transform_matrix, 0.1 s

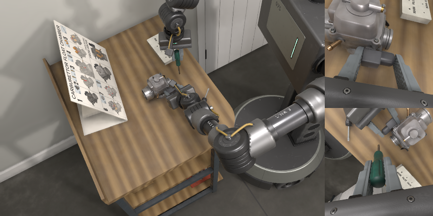R 481 -105 1015, 0 0 -100, 97 -24 0, 18. L 523 -86 834, 20 -79 -58, -97 -24 0, 50. Base. Camera 623 654 1989, -3 -50 -86, -96 26 -12
right matrix: 0.242 0.970 0.000 0.481 0.970 -0.242 -0.001 -0.105 -0.001 0.001 -1.000 1.015; gripper: 0.018
left matrix: 0.140 -0.971 0.195 0.523 -0.559 -0.240 -0.794 -0.086 0.817 0.002 -0.576 0.834; gripper: 0.050
base: 0.000 0.000 0.000

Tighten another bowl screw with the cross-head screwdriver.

right matrix: -0.121 0.993 0.001 0.507 0.993 0.121 -0.001 -0.104 -0.001 0.001 -1.000 1.004; gripper: 0.009
left matrix: 0.137 -0.971 0.197 0.523 -0.560 -0.240 -0.793 -0.086 0.817 -0.002 -0.576 0.834; gripper: 0.041
